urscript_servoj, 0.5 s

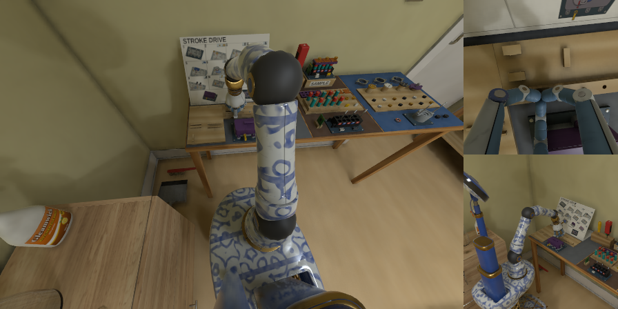R joints 2 27 1 94 -8 48 138, 586 -36 17, 19 -10 -98, -70 -71 -6, 3, tips 0 -9 134, 8 5 134, -9 5 134. Torso joints 362. Base. Head -14 57. Camera 7 134 563, 52 -13 -84, -25 -97 0
servoj([0.0370, 0.4642, 0.0153, 1.6454, -0.1316, 0.8449, 2.4095])
rq_move(250)
set_thumb([0.000, -0.009, 0.134])
set_index([0.008, 0.005, 0.134])
set_middle([-0.009, 0.005, 0.134])
set_torso([0.362])
set_base([0.000, 0.000, 0.0000])
set_head([-0.2513, 1.0008])

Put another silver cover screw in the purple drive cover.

servoj([0.0362, 0.4564, 0.0146, 1.6364, -0.1293, 0.8624, 2.4068])
rq_move(255)
set_thumb([0.000, -0.006, 0.131])
set_index([0.004, 0.002, 0.131])
set_middle([-0.006, 0.004, 0.131])
set_base([0.000, 0.000, -0.0001])
set_head([-0.2534, 1.0001])
